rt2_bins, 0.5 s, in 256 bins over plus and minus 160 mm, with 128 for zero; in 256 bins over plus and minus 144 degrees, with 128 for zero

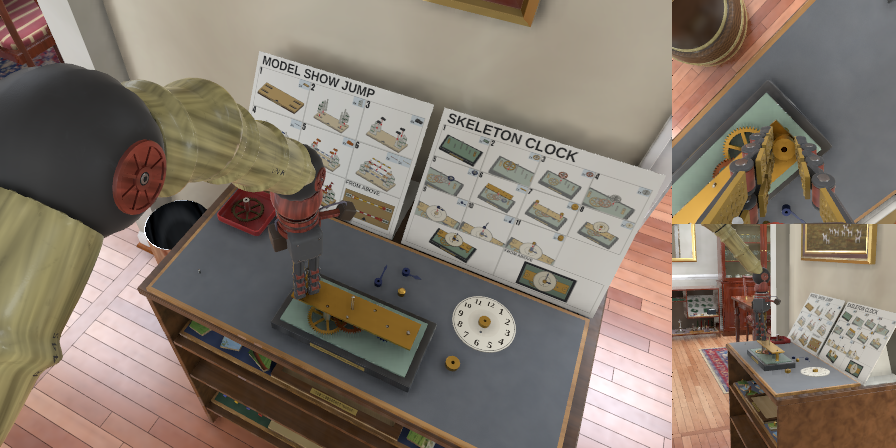R 645 47 108, 1 0 -100, 67 74 0, 23. Base. Camera 200 -225 895, 58 27 -77, 44 -90 1

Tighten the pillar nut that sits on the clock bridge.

0 128 128 128 129 128 71 221 128 128 128
